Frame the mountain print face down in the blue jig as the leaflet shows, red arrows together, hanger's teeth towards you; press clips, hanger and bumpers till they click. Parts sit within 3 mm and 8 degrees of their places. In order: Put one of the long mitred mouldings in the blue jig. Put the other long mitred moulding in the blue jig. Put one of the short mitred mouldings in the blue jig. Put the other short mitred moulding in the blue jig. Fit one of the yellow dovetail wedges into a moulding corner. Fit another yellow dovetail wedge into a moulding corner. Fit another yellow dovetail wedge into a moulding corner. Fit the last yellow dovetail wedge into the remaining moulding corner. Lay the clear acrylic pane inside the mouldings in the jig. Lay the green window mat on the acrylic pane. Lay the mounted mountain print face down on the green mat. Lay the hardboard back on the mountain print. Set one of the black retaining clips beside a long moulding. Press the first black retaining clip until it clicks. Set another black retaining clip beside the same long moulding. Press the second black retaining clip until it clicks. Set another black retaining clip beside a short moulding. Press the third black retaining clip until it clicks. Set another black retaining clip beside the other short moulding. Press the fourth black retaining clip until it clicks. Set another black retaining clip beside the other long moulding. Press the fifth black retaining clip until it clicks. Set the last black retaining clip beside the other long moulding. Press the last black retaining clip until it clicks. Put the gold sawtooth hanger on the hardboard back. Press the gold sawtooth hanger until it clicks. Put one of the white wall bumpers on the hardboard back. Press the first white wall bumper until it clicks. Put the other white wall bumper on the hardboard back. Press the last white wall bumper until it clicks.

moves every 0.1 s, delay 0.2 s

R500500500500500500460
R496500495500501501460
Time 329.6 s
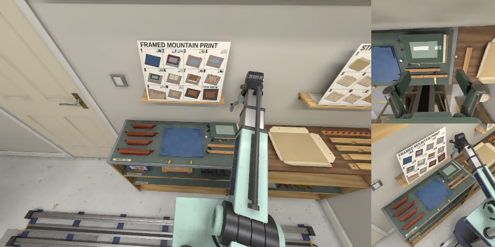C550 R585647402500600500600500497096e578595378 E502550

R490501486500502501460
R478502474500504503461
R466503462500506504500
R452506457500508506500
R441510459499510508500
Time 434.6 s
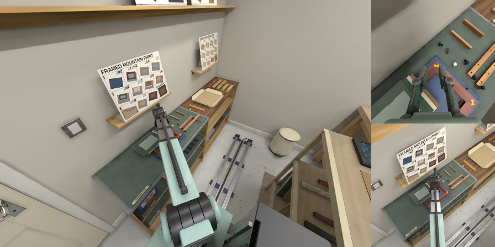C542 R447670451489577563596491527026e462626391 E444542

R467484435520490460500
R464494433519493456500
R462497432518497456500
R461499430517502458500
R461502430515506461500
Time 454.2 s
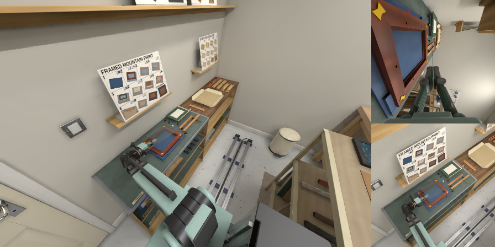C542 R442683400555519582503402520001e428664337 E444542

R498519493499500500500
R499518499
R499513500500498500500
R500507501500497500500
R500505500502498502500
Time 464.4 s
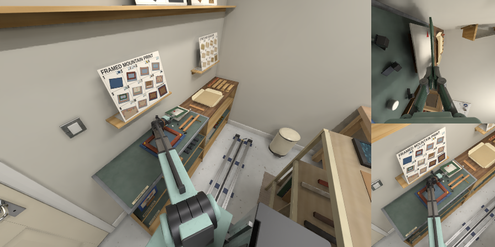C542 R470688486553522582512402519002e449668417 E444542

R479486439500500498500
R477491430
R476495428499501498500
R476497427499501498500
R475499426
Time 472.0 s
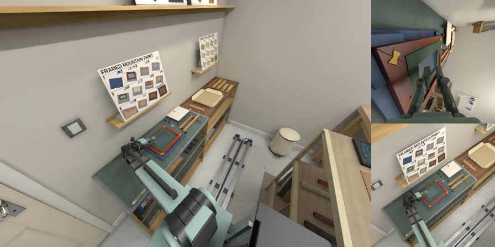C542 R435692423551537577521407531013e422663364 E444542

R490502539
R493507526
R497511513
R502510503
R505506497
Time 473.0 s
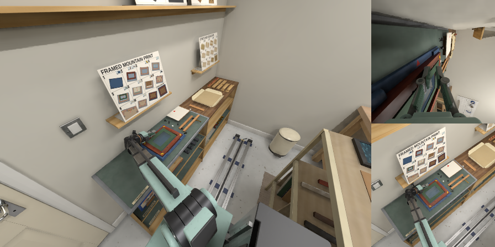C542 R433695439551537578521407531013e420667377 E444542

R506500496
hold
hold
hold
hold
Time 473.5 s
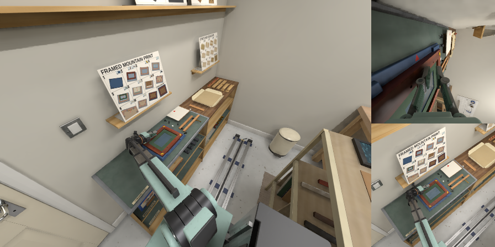C542 R435695438551537578521407531013e422666375 E444542

hold
hold
hold
R501494501
R503488504
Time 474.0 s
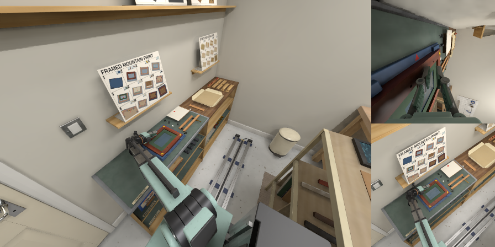C542 R435695438551537578521407531013e422666375 E444542

R512484517
R523484531
R535487546501500500500
R542490555501500499500
R545494560
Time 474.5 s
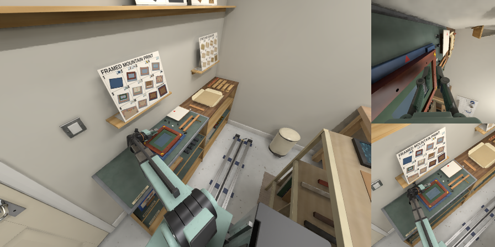C542 R440690444551537577521407531013e427662383 E444542

R545496561501500499500
R544500559502500499500
R542502555
R537505548
R530506539501499499500
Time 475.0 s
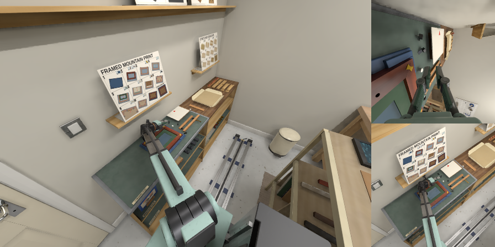C542 R458688469552536578520407530013e441662405 E444542

R521506527
R513505517
R507503509
hold
hold
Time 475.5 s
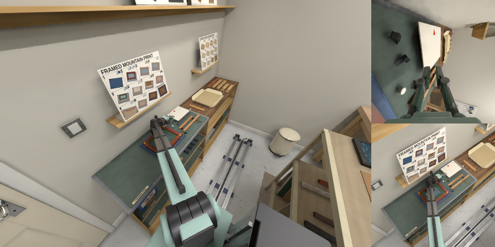C542 R469690483551534579519406529013e449665416 E444542

hold
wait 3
R500513501500501500500
R501525502
R503527506
R506519510
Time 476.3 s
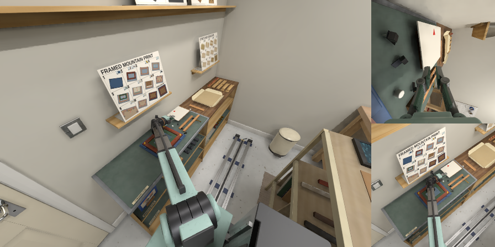C542 R469693484552534579519406529013e449668417 E444542

R508511511
R507506510
R504503506
hold
hold
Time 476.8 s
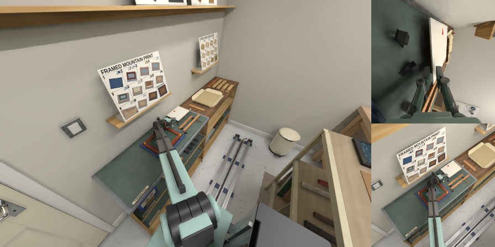C542 R472700487552534578519406528013e451673421 E444542

hold
R500500500500500500487
hold
hold
hold
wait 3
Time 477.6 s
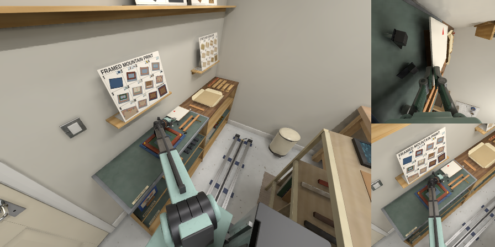C542 R472700488552534578519406528004e451673421 E444542

hold
R500496500501500499500
R500488500504500497500
R500479500507500496500
R500472500509500494500
R499470499508500495500
R499472498
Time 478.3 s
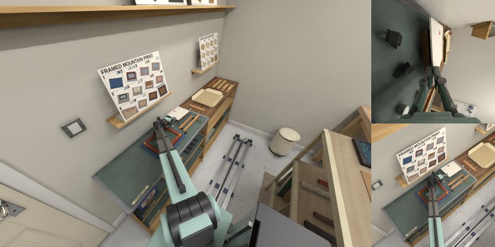C542 R472695488553528580516404523003e450672420 E444542

R495476486503500498500
R489480467501500498500
R482484447
R477488434500500498500
R475493428500500498500
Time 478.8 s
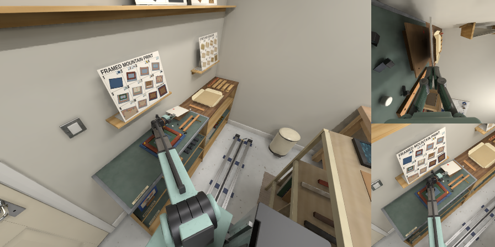C542 R470685481554521581511402518002e447665410 E444542

R474496426499500498500
R474498426499500498500
R474499426499500498500
R474499426499500498500
R474499426499500498500
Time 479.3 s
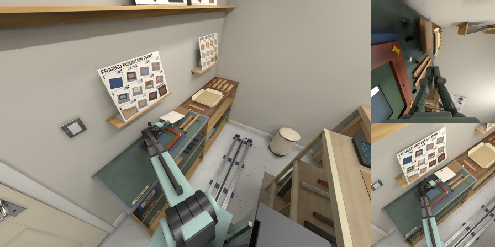C542 R459682451554520581509402519002e440663381 E444542

R474499425499500498500
R474500425499500498500
R475501426499500498500
R475503428499500498500
R477506434499500498500
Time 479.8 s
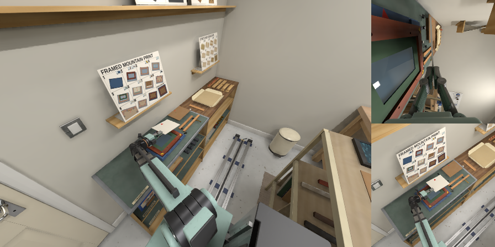C542 R448681419555520581506402520002e432662353 E444542

R480510443499500498500
R485512459
R491515476499501499500
R496516489
R499515496
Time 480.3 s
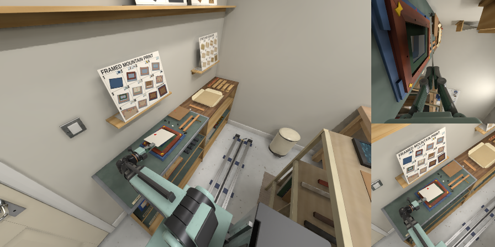C542 R440684395555519582503402521002e427665334 E444542

R499512499500499500500
R500508500500497500500
R500505501501497502500
R500505500502499504500
R500507500503500506500
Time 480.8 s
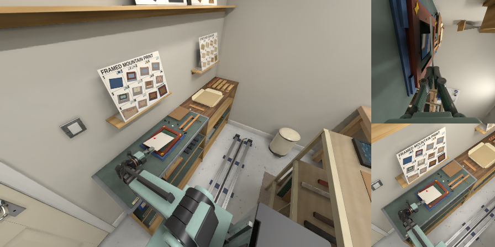C542 R439690393554519582502402521002e427668333 E444542

R499508500504501506500
R500506500503501505500
hold
hold
hold
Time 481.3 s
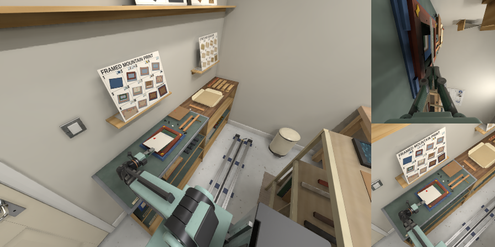C542 R439692393553519582510402517002e427670333 E444542

R500500500500500500510
R500500500500500500507
hold
hold
R500501500
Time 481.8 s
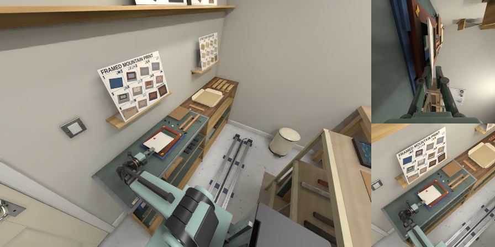C542 R439692393553519583510402516016e428670333 E444542

R500507500
R500514501499501501500
R500518500
R499517499
R496511494
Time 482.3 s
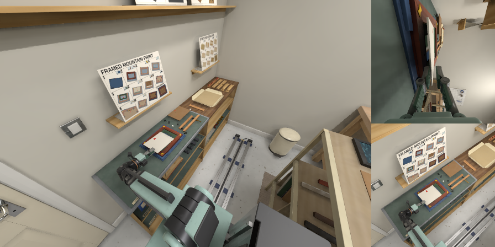C542 R439695393553520582511402517013e427673333 E444542

R491505491499500501500
R487497495496500503500
R485493503492500505500
R485490511489500507500
R486490514489500508500
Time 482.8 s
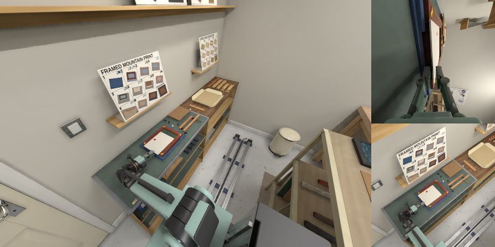C542 R436698391553523581513403520013e424672333 E444542

R493493516492500506500
R501497517
R508500517
R511501517
R511501517
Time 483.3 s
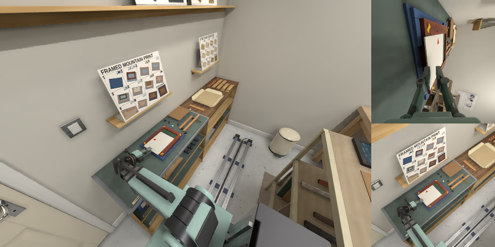C542 R433695397551537578521407531013e423665340 E444542

R511501517
R510501515
R509501513
R507500510
R505500508
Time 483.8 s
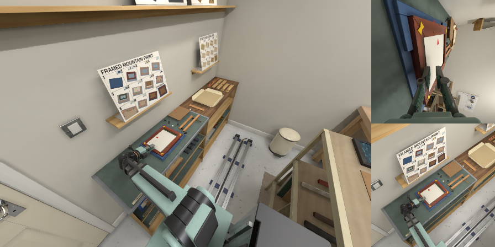C542 R437695404551537578521407531013e427665345 E444542

hold
hold
hold
hold
R501495501
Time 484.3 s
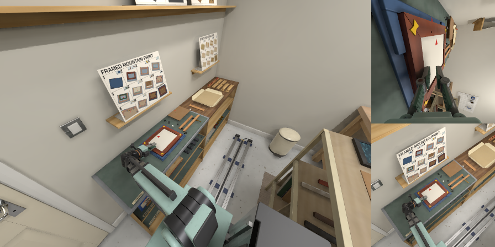C542 R439695406551537578521407531013e428665347 E444542

R503490505
R509489520
R515492537
R521496554
R526498565501500500500
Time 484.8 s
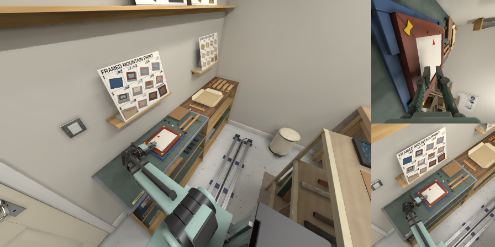C542 R441693410551537578521407531013e430663352 E444542

R529498570
R530499572502500499500
R530499572
R529499573
R529499573
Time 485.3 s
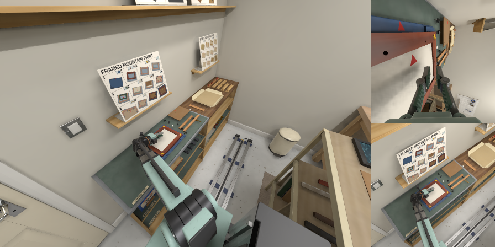C542 R452692438551537578521407530013e437664377 E444542

R530499572501500499500
R529499570
R527500566501500499500
R523500557
R519500546
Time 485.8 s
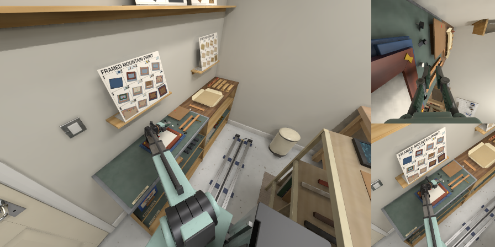C542 R464691468552535578520406529013e446665405 E444542

R513499533
R509499521
R504500511
R502500505
R500500502500500499500
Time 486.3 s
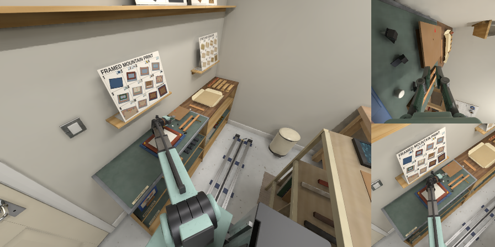C542 R471691485552535578520406529013e450665418 E444542

R500500500
hold
hold
R500500500
hold
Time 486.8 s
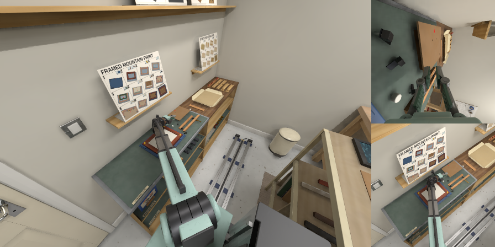C542 R471691485552534578519406529013e450665418 E444542

hold
R500506501
R501512501
R501518502
R503521504
R505519508
R508515511
R508509512
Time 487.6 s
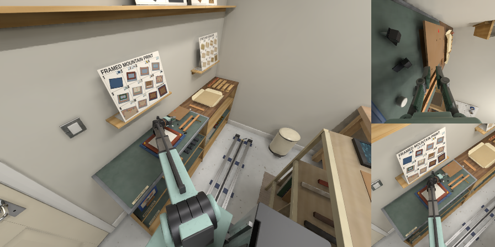C542 R472697486552534578519406529013e451671420 E444542

R506505510
R504502506
hold
hold
R500500500
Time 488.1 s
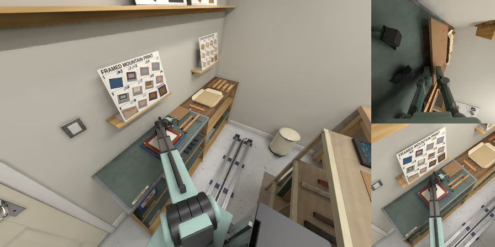C542 R474701490552534578519406529013e453674423 E444542

hold
hold
R500500500500500500487
hold
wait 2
R500496500502500499500
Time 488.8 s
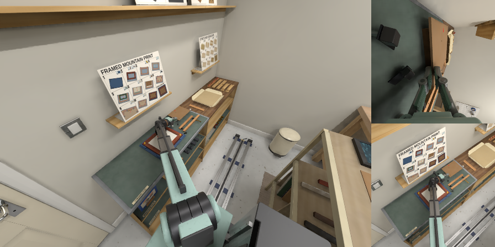C542 R474701490552534578519406529006e453674423 E444542

R500488500504500498500
R500479500507500496500
R500472499508500494500
R499471499508500495500
R499473498506500496500
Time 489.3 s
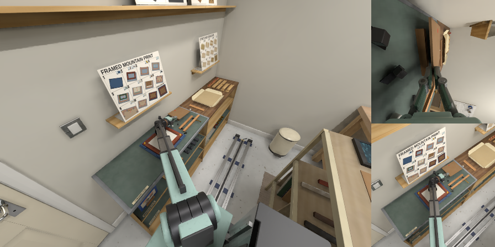C542 R474695490553527580515404522005e452672422 E444542

R495476486
R488479466501500498500
R480482445500500498500
R475487432500500498500
R473492426500500498500
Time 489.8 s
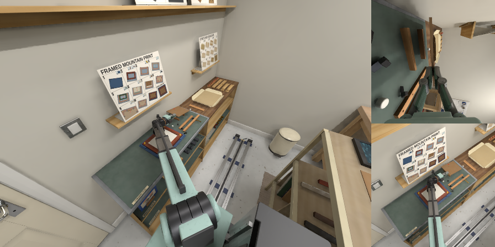C542 R471685481554521581511402518004e449666412 E444542

R473496424500500498500
R472497424500500498500
R472498424499500498500
R472498424499500498500
R472498423499500498500
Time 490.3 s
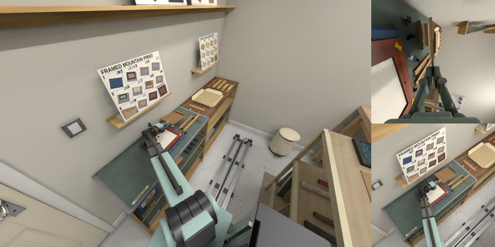C542 R459682449554520581508402519004e441664382 E444542

R472498423499500497500
R472498424
R473500425499500498500
R473502427500500498500
R476505432500500498500
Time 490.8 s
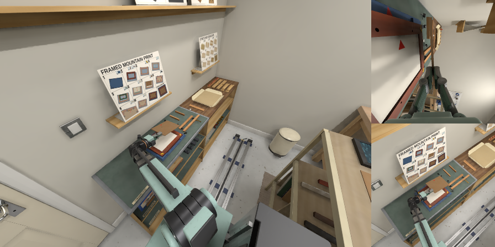C542 R448682416555519581505402520004e433662353 E444542

R479509442500500498500
R485513458
R490519475499500499500
R495519489
R498513497500498500500
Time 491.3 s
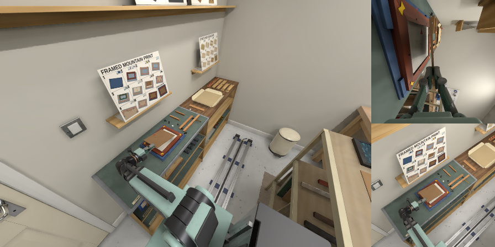C542 R440685394555518582502402520004e427665334 E444542

R500508500501497502500
R500506500502498504500
R500507500503500506500
R499507500504501506500
R500506500503501505500
